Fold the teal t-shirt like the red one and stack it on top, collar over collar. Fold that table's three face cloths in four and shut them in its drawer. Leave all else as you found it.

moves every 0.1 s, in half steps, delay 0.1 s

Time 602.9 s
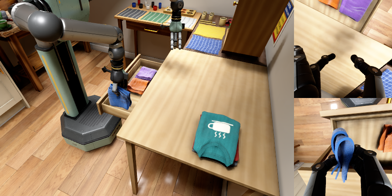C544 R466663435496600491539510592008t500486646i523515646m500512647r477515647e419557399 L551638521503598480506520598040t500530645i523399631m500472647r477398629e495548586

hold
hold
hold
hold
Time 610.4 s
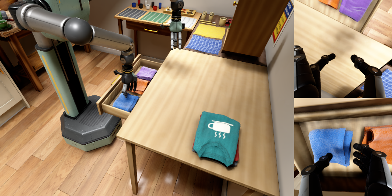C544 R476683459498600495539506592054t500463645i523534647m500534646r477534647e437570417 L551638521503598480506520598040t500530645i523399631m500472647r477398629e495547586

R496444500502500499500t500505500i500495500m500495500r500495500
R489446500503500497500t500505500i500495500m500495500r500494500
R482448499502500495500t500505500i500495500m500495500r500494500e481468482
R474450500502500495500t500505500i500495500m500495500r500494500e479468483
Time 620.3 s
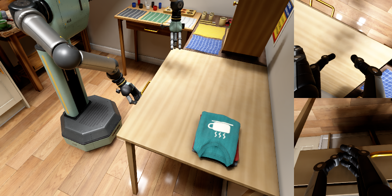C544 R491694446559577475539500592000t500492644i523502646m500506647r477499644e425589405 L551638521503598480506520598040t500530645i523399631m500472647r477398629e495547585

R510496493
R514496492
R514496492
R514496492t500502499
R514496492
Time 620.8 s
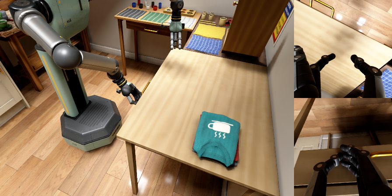C544 R492694445559577475539500592000t500492644i523502646m500506647r477499644e425589405 L551638521503598480506520598040t500530645i523399631m500472647r477398629e495547585

R515496489
R515496489
R515496489
R514496492
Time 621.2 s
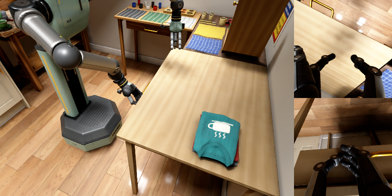C544 R493694445559577475539500592000t500492644i523502646m500506647r477499644e425589405 L551638521503598480506520598040t500530645i523399631m500472647r477398629e495547585

R514496492
R514496492
R514496492
R516496491
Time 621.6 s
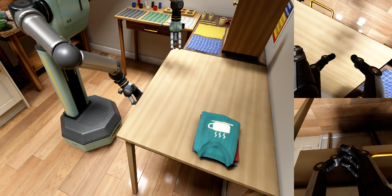C544 R494694444559577475539500592000t500492644i523502646m500506647r477499644e426589405 L551638521503598480506520598040t500530645i523399631m500472647r477398629e495547585

R516496491
R515496489
R513496490
R514496492
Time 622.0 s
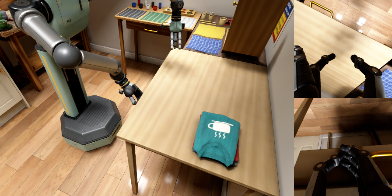C544 R496694443559577475539500592000t500492644i523502646m500506647r477499644e426589406 L551638521503598480506520598040t500530645i523399631m500472647r477398629e495547585

R514496492
R514496492
R514498492
R516498491
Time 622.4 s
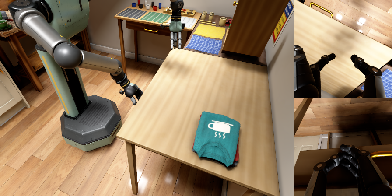C544 R497694443559577475539500592000t500492644i523502646m500506647r477499644e426589406 L551638521503598480506520598040t500530645i523399631m500472647r477398629e495547585

R515496489
R513496490
R513496490
R514498492
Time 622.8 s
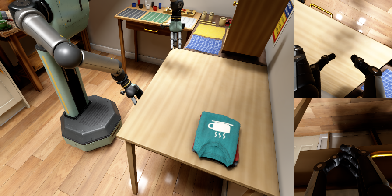C544 R498694442559577475539500592000t500492644i523502646m500506647r477499644e426589406 L551638521503598480506520598040t500530645i523399631m500472647r477398629e495547585

R516498491
R514496492
R513496490
R513498490
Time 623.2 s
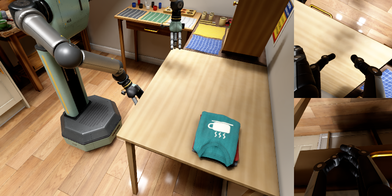C544 R500694442559577475539500592000t500492644i523502646m500506647r477499644e426589406 L551638521503598480506520598040t500530645i523399631m500472647r477398629e495547585

R513498490
R513496490
hold
hold
R502496495t500498501i500505502m500502500r500509504e506492504 L498496501502506499500t500503500m500497500
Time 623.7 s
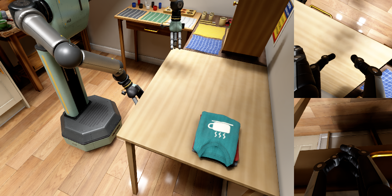C544 R500694442559577476539500592000t500492644i523502646m500506647r477499643e426589406 L550638521503598480506520598040t500530645i523399631m500472647r477398629e495547585

R491496500t500478504i500524505m500518503r500528507e503496501 L497492503502512499500t500506500m500494500
R475494509t500457502i500547502m500542501r500550504e496500495 L491488508503518497500t500509500m500490500e500498500
R459492516t500454500i500550499m500545499r500553501 L481486512505522496500t500511500m500489500e500502509
R448490516t500466498 L474484516505524496500t500512500m500488500
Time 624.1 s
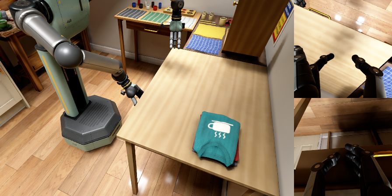C544 R499694442559577475540500592014t500483647i523514649m500515649r477512648e426588406 L551637521502598480512519597046t500533645i523399631m500469647r477398629e495546586

R446490512t500479497m500520497 L469486518506522498500t500513500m500488500
R451486508499494507500 L470490517506518498500t500513500m500488500
R457480506498488516500m500505499 L474494516503516497500t500513500m500488500
R460474502497488519500e495474489 L477496512503516497500t500512499m500489499
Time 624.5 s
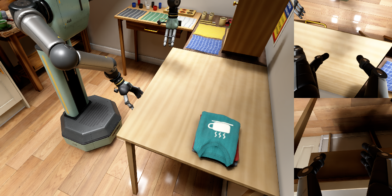C544 R488692445559577475539500592093t500444646i523556647m500555647r477556647e423588403 L545634525502599484529515595073t500546645i523399631m500455647r477398629e493544590

R460468502496488517500e498468490 L477496512504514498500
R461466500497488514500e492468486 L477498512504516498500
R462464497499490513500e487468486 L476498510503520497500t500503500m500498500
R463464496499492513500e490468491 L474498511503522497500
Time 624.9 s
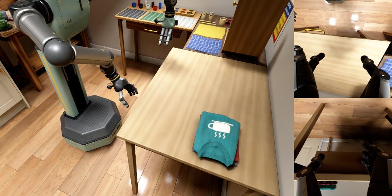C544 R478685445550584480528506596100t500441645i523558647m500558647r477558647e421581400 L540634528502599486542512590097t500558645i523399631m500443646r477398629e492543593

R465462495497490512500 L471498513503522497500
R466462493497490512500 L467498514503524497500
R469460489497490514500 L463498514503526497500
R471462489497486514500 L461498515503524497500
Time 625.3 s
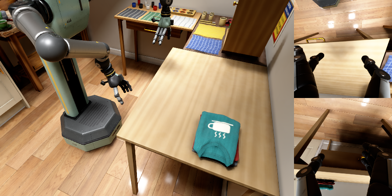C544 R471678444543588482520510597100t500441645i523558647m500558647r477558647e418574397 L534634531502599488557508581100t500560645i523399631m500442647r477398629e490541598

R473464488497480514500 L461498515503522497500
R475464487499478513500 L458498514503522497500e497512523
R474462485499478513500 L456500515503522497500
R473460483497480514500 L455500517503522497500
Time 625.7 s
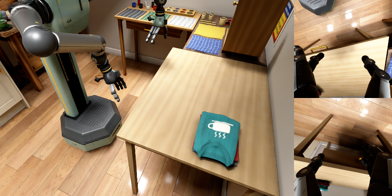C544 R465670441536592486505513599100t500441645i523558647m500558647r477558647e411567393 L525634534503599490571505570100t500560645i523399631m500442647r477398629e488541603

R475458483497480514500 L454498515503522497500
R477458482499480513500 L453500516504522498500
R476460480499480513500e464466487 L453500516504520498500
R475460478498480512500 L453500516503520497500
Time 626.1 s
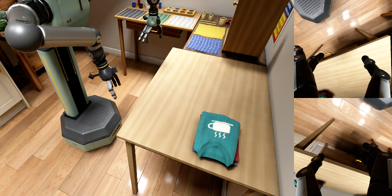C544 R459661438528595490489514598100t500441645i523558647m500558647r477558647e403561389 L516634537504600491582502557100t500560645i523399631m500442647r477398629e486542609

R478458479497480512500 L453500516501520497500
R478458479497482512500 L453500516501520497500
R480460478498482512500 L454502515503518497500e490494513
R484468483500486509500 L462502512502514499500
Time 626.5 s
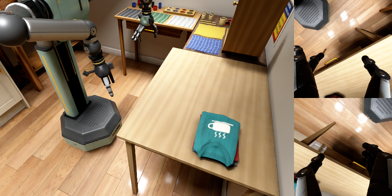C544 R454652433521597492473514595100t500441645i523558647m500558647r477558647e396554387 L506635541505600492590499544100t500560645i523399631m500442647r477398629e484542614

R488478488499492507500 L473500507502510499500
R495488493 L486498504
L496498502500502500500
R498498501500500500500 L498500501
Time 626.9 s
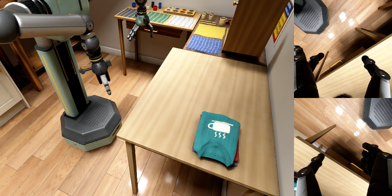C544 R452647430516598493465513593100t500441645i523558647m500558647r477558647e392552386 L500635542506600493593497537100t500560645i523399631m500442647r477398629e482541616

hold
hold
hold
hold
L499498503
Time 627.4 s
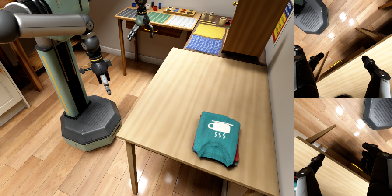C544 R452647430516598493465513593100t500441645i523558647m500558647r477558647e392552386 L500635542505600493593498537100t500560645i523399631m500442647r477398629e482542616

hold
hold
hold
hold
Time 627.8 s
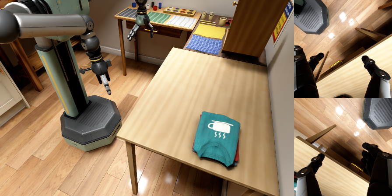C544 R452647430516598493465513593100t500441645i523558647m500558647r477558647e392552386 L500635543505600493593498537100t500560645i523399631m500442647r477398629e482542616

hold
hold
hold
hold
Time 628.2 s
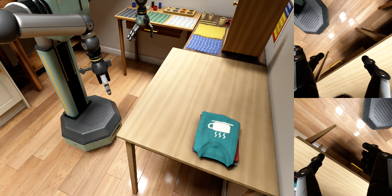C544 R452647430516598493465513593100t500441645i523558647m500558647r477558647e392552386 L500635543505600493593498537100t500560645i523399631m500442647r477398629e482542616

hold
hold
hold
hold
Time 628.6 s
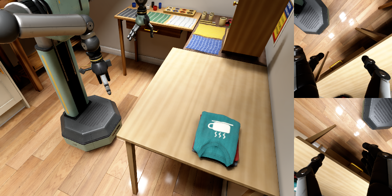C544 R452647430516598493465513593100t500441645i523558647m500558647r477558647e392552386 L500635543505600493593498537100t500560645i523399631m500442647r477398629e482542616

done
